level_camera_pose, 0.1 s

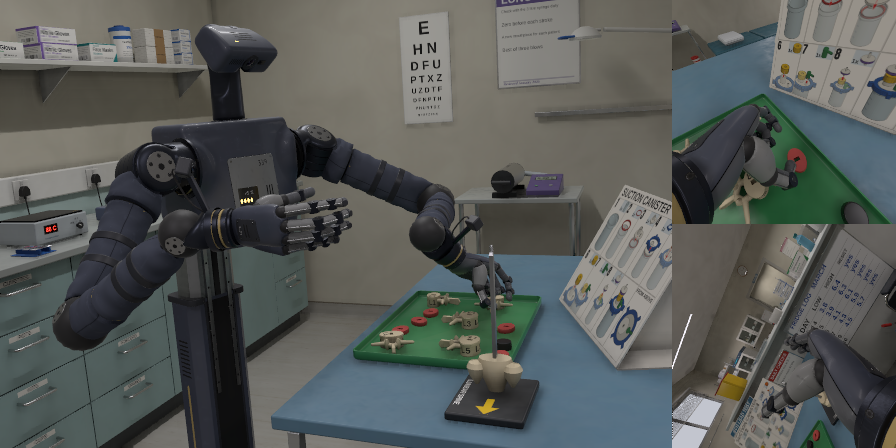R -29 138 1010, 90 -17 40, 42 9 -90, 96, tips 15 -12 123, 21 106 124, 4 106 125, -13 107 122, -28 104 102. L 317 437 1390, 37 87 -32, -67 1 -74, 32, tips 15 -14 112, 16 -79 112, 6 -44 73, -10 -40 65, -21 -39 58. Camera 492, -1 17 99, 100 7 0
R493535502590483540542509410096t500500500i500500500m500500500r500500500l500500500 L579609598537587468433501426032t500500500i500500500m500500500r500500500l500500500

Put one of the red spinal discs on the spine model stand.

L580613595537587468435500424035t500503499i500497500m500500501r499500501l500500501
